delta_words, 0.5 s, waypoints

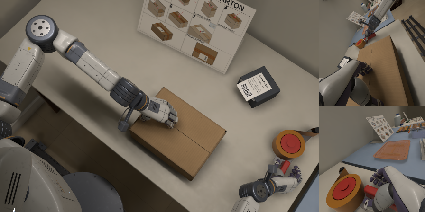R 471 1281 214, 31 63 71, 92 0 -40, 50, tips 15 15 124, 21 79 126, 4 80 125, -13 80 122, -27 82 109. L -3 1188 356, 1 100 0, -97 1 22, 87, tips 15 4 124, 21 -97 126, 4 -98 125, -13 -98 121, -28 -98 105. Base. Camera 1317, 0 94 33, 100 0 0

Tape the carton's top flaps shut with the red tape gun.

R right 1 down 2 away 1 tipaway 0 close 10t500505500i500494500m500495500r500495500l500495500 L right 1 down 7 away 1 tipleft 1 open 2t500501501i500500500m499495501r500500500l500500500 B500500500
